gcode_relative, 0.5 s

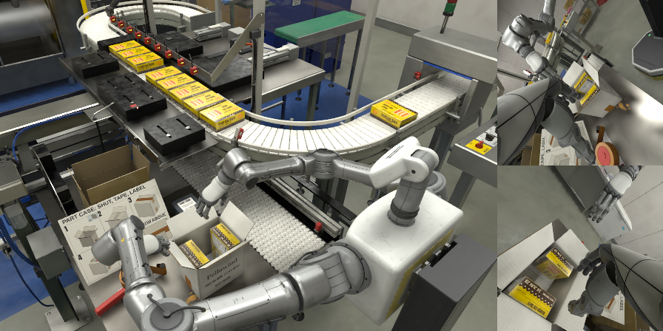R 635 200 355, 27 -13 -95, 1 99 -14, 62, tips 12 12 134, 25 90 136, 6 90 136, -11 90 131. L 567 502 360, 34 0 -94, 0 100 0, 104, tips 9 10 133, 25 -112 135, 6 -113 135, -11 -113 131. Base. Camera -224 735 1362, 61 -49 -62, -62 -78 1

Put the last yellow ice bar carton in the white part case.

T1 G91 G1 X15.5 Y-63.3 Z100.8 A2.7 B-1.3 C-11.1 S91.4
T1 M100 (thumb) -2.3 -15.9 0.1
T1 M100 (index) 0.0 15.9 0.1
T1 M100 (middle) 0.0 16.3 0.1
T1 M100 (ring) 0.0 16.0 0.1
